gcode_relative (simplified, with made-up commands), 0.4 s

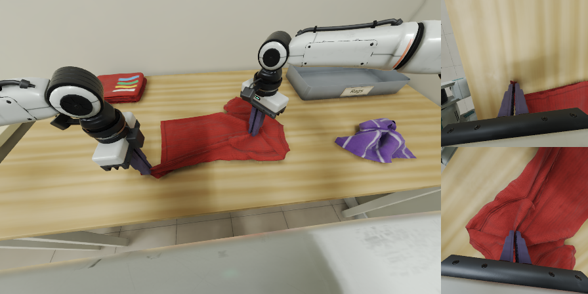R 483 -168 26, 0 0 -100, 84 54 0, 6. L 374 187 27, 0 -1 -100, 100 0 0, 5. Base. Head -7 54. Camera 142 -9 428, 58 -7 -81, -12 -99 0

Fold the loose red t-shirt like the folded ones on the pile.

T1 G91 G1 X0.0 Y0.3 Z0.2 A0.0 B0.0 C0.0 S32.7
T2 G91 G1 X0.0 Y0.0 Z0.0 A0.0 B0.0 C0.0 S6.5
